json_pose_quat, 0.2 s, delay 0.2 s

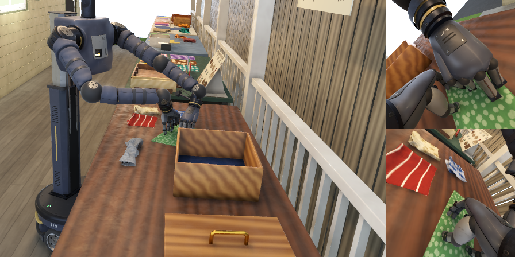R 542 -36 16, 2 -1 -100, -3 100 -1, 39, tips 15 19 124, 24 74 126, 6 74 125, -10 40 66, -21 39 59. L 633 -33 16, -3 1 -100, -3 100 1, 39, tips 15 -20 124, 24 -74 125, 6 -74 125, -10 -40 66, -22 -39 60. Base. Camera 1338 -1705 686, -35 88 -33, 92 39 8
{"right": {"position": [0.542, -0.036, 0.016], "rotation": [0.010, -0.017, 1.000, -0.005], "gripper": 0.039, "thumb": [0.015, 0.019, 0.124], "index": [0.024, 0.074, 0.126], "middle": [0.006, 0.074, 0.125], "ring": [-0.010, 0.040, 0.066], "little": [-0.021, 0.039, 0.059]}, "left": {"position": [0.633, -0.033, 0.016], "rotation": [0.013, 0.016, -1.000, -0.004], "gripper": 0.039, "thumb": [0.015, -0.020, 0.124], "index": [0.024, -0.074, 0.125], "middle": [0.006, -0.074, 0.125], "ring": [-0.010, -0.040, 0.066], "little": [-0.022, -0.039, 0.060]}, "base": [0.000, 0.000, 0.000]}

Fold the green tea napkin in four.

{"right": {"position": [0.542, -0.036, 0.013], "rotation": [0.010, -0.016, 1.000, -0.005], "thumb": [0.015, 0.020, 0.124], "little": [-0.022, 0.039, 0.059]}, "left": {"position": [0.633, -0.033, 0.011], "rotation": [0.012, 0.016, -1.000, -0.005], "little": [-0.021, -0.039, 0.059]}}
